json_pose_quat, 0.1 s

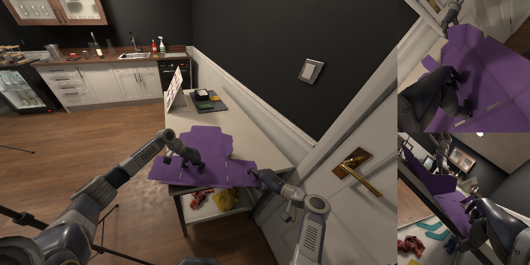R 467 -237 6, 45 36 -82, 63 52 58, 40, tips 15 9 115, 15 84 116, 6 44 74, -10 40 66, -21 39 59. L 522 54 0, 1 -2 -100, 3 100 -2, 32, tips 15 -15 107, 15 -80 109, 6 -43 74, -10 -40 66, -21 -39 59. Base. Head 3 40. Camera 114 4 592, 76 4 -64, 5 -100 0
{"right": {"position": [0.467, -0.237, 0.006], "rotation": [0.130, 0.409, 0.861, 0.273], "gripper": 0.040, "thumb": [0.015, 0.009, 0.115], "index": [0.015, 0.084, 0.116], "middle": [0.006, 0.044, 0.074], "ring": [-0.010, 0.040, 0.066], "little": [-0.021, 0.039, 0.059]}, "left": {"position": [0.522, 0.054, 0.000], "rotation": [0.005, 0.016, 1.000, -0.008], "gripper": 0.032, "thumb": [0.015, -0.015, 0.107], "index": [0.015, -0.080, 0.109], "middle": [0.006, -0.043, 0.074], "ring": [-0.010, -0.040, 0.066], "little": [-0.021, -0.039, 0.059]}, "base": [0.000, 0.000, 0.000], "head": [0.050, 0.701]}

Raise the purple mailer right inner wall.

{"right": {"position": [0.473, -0.235, 0.035], "rotation": [0.130, 0.410, 0.861, 0.272], "thumb": [0.014, 0.009, 0.115]}, "left": {"position": [0.520, 0.055, -0.013], "rotation": [0.001, 0.020, 1.000, -0.003], "gripper": 0.034, "thumb": [0.015, -0.015, 0.110], "index": [0.015, -0.083, 0.111], "middle": [0.006, -0.043, 0.073], "ring": [-0.010, -0.040, 0.065]}, "head": [0.049, 0.701]}
